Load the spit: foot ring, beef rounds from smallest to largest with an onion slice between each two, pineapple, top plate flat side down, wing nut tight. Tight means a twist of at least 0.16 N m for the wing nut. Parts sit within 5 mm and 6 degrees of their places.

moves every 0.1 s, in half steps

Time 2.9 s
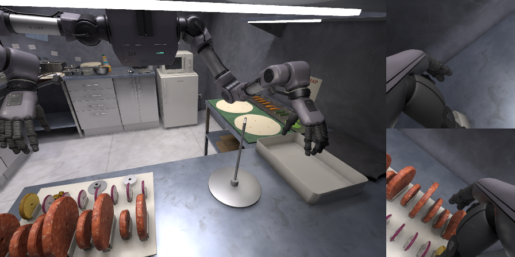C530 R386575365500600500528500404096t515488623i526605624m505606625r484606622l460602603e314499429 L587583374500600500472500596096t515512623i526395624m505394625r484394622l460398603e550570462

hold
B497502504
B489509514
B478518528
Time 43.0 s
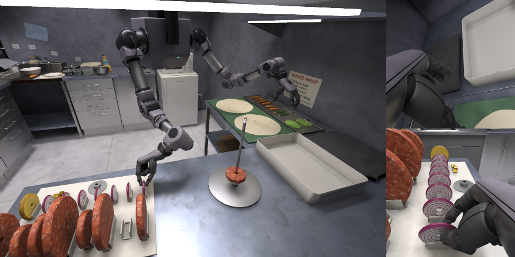C530 R455634376488582445401495515000t514536624i521554625m505544574r489540566l473538559e446596469 L633596493500600500437500578096t515512623i526395624m505394625r484394622l460398603e563584560

R500498500t502515495i499487494
R500494500m500500497r500500497l500500497
R500482500i499487494m500500497r500500497l500500498
R499468502m500500497l500500498
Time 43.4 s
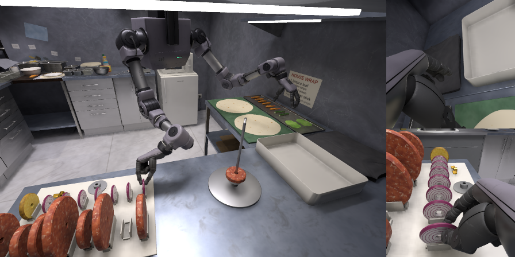C530 R455631376488582445401495515000t514537624i521553625m505544570r489540562l473538556e446596469 L633596493500600500437500578096t515512623i526395624m505394625r484394622l460398603e563584560

R497440515m500500497r500500497l500500498
R495418526
R503410527498500493500t504513496m500500497r500501497l500501498
R515418516497500483500
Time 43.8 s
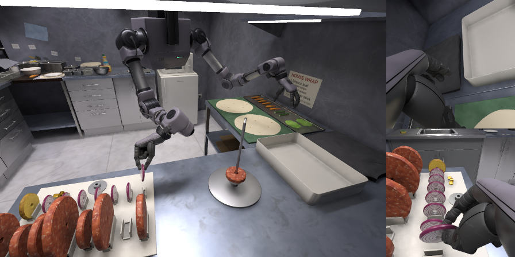C530 R455615381491582444401499514000t513538624i521553625m505544566r488541558l473538553e446597471 L632596493500600500437500578096t515512623i526395624m505394625r484394622l460398603e563584560

R533426502495500474500m500500497r500501498l500501498
R545438489493498465500
R549444484493498462500m500501498r500501498l500501499
R551444485493498462500
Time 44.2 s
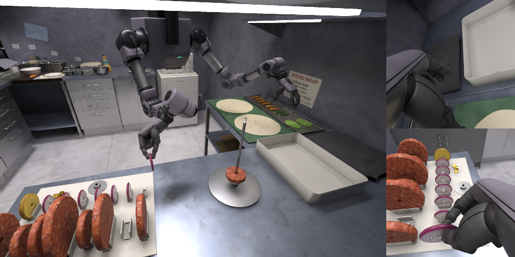C530 R465601378512579440404524513000t513537624i521553625m505544564r488542556l472539552e450594469 L633596493500600500437500578096t515512623i526395624m505394625r484394622l460398603e563584560

R549446487494496461500
R551446488494494461500
R551448488496492462500
R551450488498492462500
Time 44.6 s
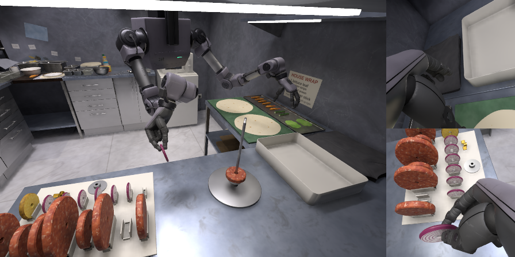C530 R477590376536570438414551507000t513537624i521553625m505545563r488542556l472539552e455591465 L633596493500600500437500578096t515512623i526395624m505394625r484394622l460398603e563584560

R552452491500488463500
R550454492500486463500
R552456494502484464500t505514495m500500499r500501500l500501499
R552456494502482464500
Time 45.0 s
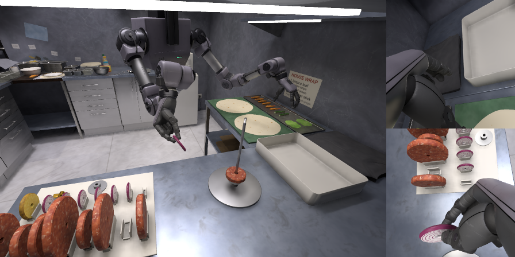C530 R489580374559558443430571500000t513538624i521553625m505545563r488543556l472540551e456587460 L632596493500600500437500578096t515512623i526395624m505394625r484394622l460398603e563584560

R551458495505480466500
R551462498507480468500
R554464500511478468500
R555468503513476469500
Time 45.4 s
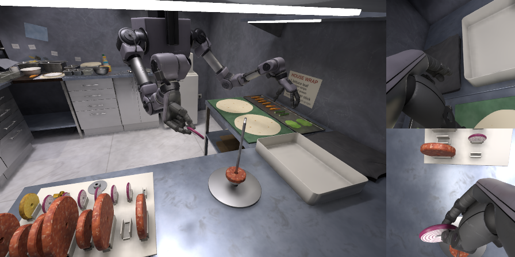C530 R501571375578544456449586495000t514538624i521553625m505545562r488543556l472540551e456584454 L633596493500600500437500578096t515512623i526395624m505394625r484394622l460398603e563584560

R555470503516474472500
R554472505516474475500
R554476508519474477500
R556478511522476477500
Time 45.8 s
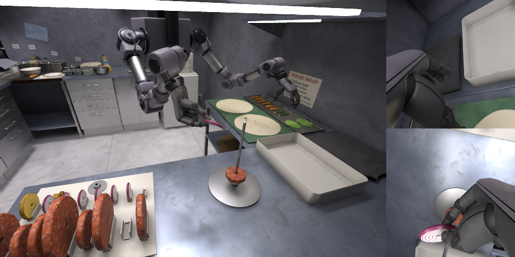C530 R513565377591533477466594499000t514538624i521553625m505545562r488543556l472540551e454579447 L633596493500600500437500578096t515512623i526395624m505394625r484394622l460398603e563584560

R558480513525478479500
R557484514527478480500
R559486518530478480500
R560488519531480481500
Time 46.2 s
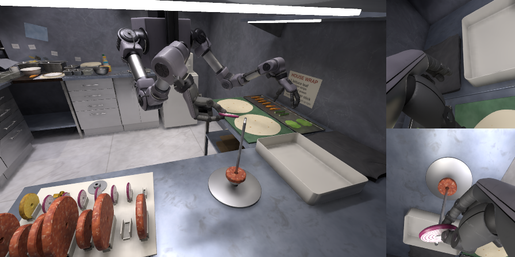C530 R526561381598522497479597514000t514538624i521553625m505545562r488543556l472540551e455573441 L632596493500600500437500578096t515512623i526395624m505394625r484394622l460398603e563584560

R560492519528484486500
R560498519526486489500
R553506516516490492500t506514496
R543510512
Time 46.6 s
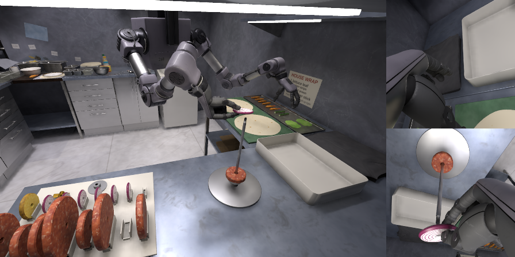C530 R538561385599514508484595526000t514537624i521553625m505545562r488543556l472540551e460567439 L633596493500600500437500578096t515512623i526395624m505394625r484394622l460398603e563584560

R525508506
hold
hold
hold
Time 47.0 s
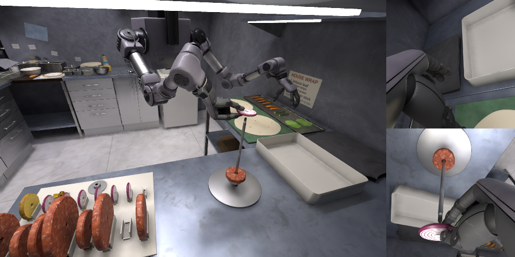C530 R540561386599514508484595526000t515537624i521553625m505545562r488543556l472540551e462567440 L632596493500600500437500578096t515512623i526395624m505394625r484394622l460398603e563584560

hold
hold
R498510499505500494500
R498520499509500487500
R497534500511500486500
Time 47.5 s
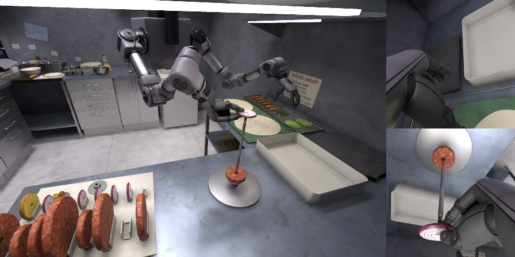C530 R540563385599510508488595529000t515537624i521553625m505545562r488543556l472540551e459569440 L633596493500600500437500578096t515512623i526395624m505394625r484394622l460398603e563584560

R499542502511500486500
R500556500t503514495
R500570500
R499584502
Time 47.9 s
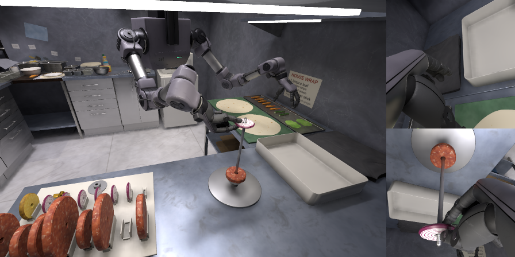C530 R540574385600503509494594534000t515537624i521553625m505545562r488543556l472540551e455574442 L632596493500600500437500578096t515512623i526395624m505394625r484394622l460398603e563584560

R499600502
R500612500
R500612500
R500608500
